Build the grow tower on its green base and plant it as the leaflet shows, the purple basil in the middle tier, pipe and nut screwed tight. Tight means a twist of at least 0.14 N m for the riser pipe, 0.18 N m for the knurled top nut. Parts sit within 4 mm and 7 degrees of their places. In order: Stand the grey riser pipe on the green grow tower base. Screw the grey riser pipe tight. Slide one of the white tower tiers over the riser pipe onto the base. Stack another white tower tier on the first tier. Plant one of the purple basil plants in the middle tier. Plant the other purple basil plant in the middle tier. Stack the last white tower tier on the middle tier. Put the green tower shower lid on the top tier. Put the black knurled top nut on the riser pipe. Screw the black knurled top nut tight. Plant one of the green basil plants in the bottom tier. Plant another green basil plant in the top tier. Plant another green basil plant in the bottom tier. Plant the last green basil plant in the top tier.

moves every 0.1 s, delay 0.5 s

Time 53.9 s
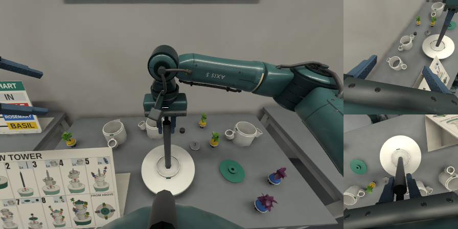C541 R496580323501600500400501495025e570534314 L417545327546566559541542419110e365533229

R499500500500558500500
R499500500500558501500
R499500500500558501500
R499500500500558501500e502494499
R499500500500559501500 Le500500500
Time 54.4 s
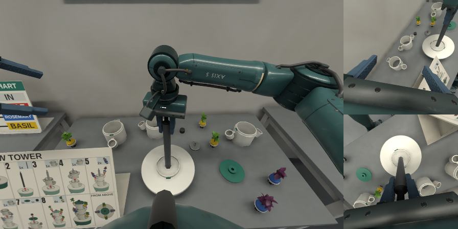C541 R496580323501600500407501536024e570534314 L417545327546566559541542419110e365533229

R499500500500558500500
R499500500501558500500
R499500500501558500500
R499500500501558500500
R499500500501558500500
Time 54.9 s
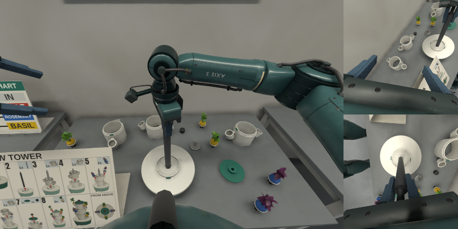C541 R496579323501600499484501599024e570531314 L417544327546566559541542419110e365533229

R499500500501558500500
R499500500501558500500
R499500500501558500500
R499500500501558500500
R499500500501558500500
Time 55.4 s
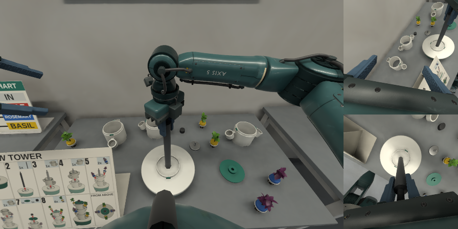C541 R496580323501600499578500563024e570530314 L417545327546566559541542419110e365533229

R499500500500558500500
R499500500500559500500
R499500500500559500500
R499500500500555500500
R500500500500536500500
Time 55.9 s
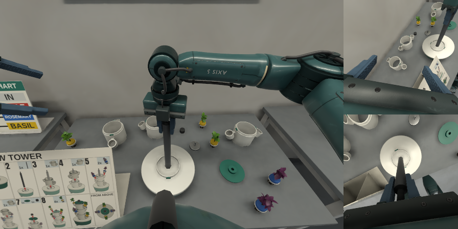C541 R496580323501600499594499465024e570528314 L417545327546566559541542419110e365533229

R500500500500515500500
hold
hold
R500500500500501500512
hold
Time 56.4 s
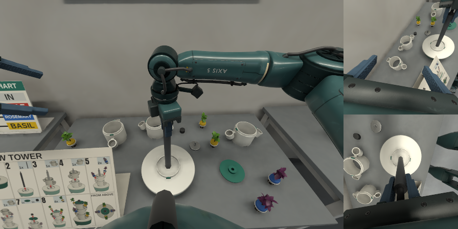C541 R496580323501600499522499402025e570526313 L417545327546566559542542419110e365533229

hold
hold
R500500500500496500500
R500500500500476500500
R500500500500455500500
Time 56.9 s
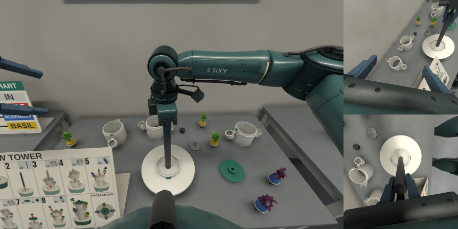C541 R496580323501600499516499401034e570526313 L417545327546566559542542419110e365533229

R500500500500445500500
R500500500500443500500
R500500500500442500500
R500501500500441500500
R500500500500442500500
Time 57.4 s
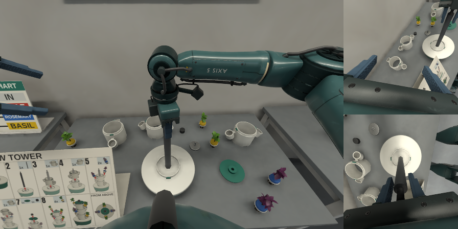C541 R495580323501600499546499411036e570527314 L417545327546566559542542419110e365533229

R500500500501442500500
R500500500501442500500
R500500500500446500500
R500500500500466500500
R500500500500486500500
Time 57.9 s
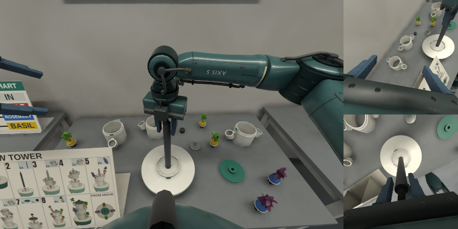C541 R496580323501600499600499496036e570530314 L417545327546566559542542419110e365533229

hold
hold
R500485500
R500470500
R500459500
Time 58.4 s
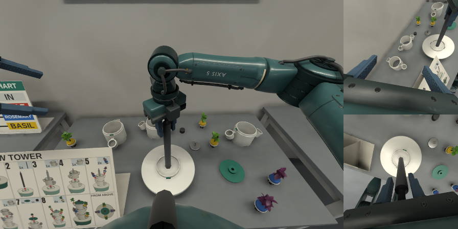C541 R496580323501600500577500563036e570531314 L417545327546566559542542419110e365533229

R499458501
R494467510502499502500
R489482521504498504500
R483505533506497507500
R479524541507496509500
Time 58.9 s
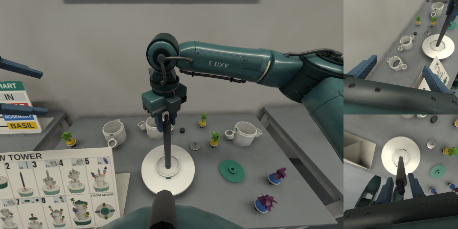C541 R496570323501600500577500563036e569526314 L417545327546566559542542419110e365533229

R478534544508495510500
R478536544510494511497
R478536542510494512500
R479538540511494512500
R480540540511494512500
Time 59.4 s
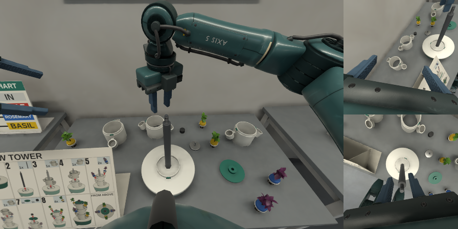C541 R489565335492599507575502566036e566525314 L417545327546566559542542419110e365533229

R480541538511494513500
R482542536512494514500
R483544533513494515500
R485545529513493515500
R487544525512493515500
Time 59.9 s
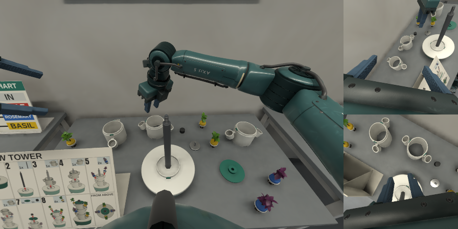C541 R478585357470593521567505574033e563539315 L417545327546566559542542419110e365533229

R490544522513493515500
R492543518512494514500
R495537512511495512500
R497529508509496510500
R499517504505498506500
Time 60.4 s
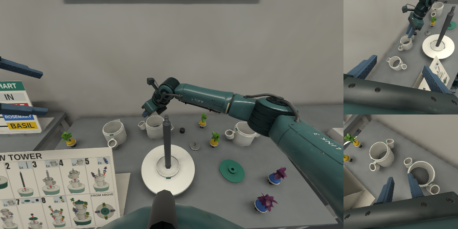C541 R469607373445577533556505583033e561558313 L417545327546566559542542419110e365533229

R500507501502499503500
hold
hold
R498510500500499499500
R496520500500498499500
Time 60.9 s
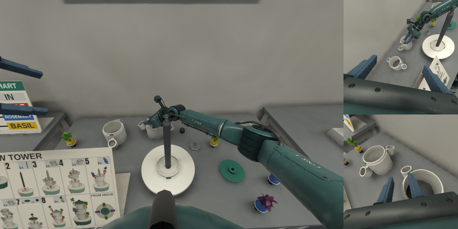C541 R466624379429559538548501588033e558574306 L417545327546566559542542419110e365533229

R495526500
R496525502
R497521502
R498517501
R499510501
